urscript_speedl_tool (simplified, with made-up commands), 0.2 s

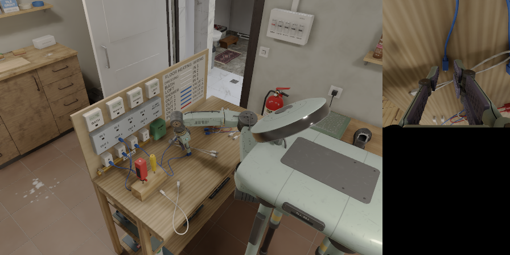R -16 1056 1155, 21 97 16, -59 -1 80, 27. Base. Camera 1919, 1 62 79, 100 -1 0

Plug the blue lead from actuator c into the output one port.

speedl(in_tool([-0.001, -0.002, 0.006, 0.01, 0.00, 0.03]), a=5)
rq_move(197)
set_base([0.000, 0.000, 0.00])
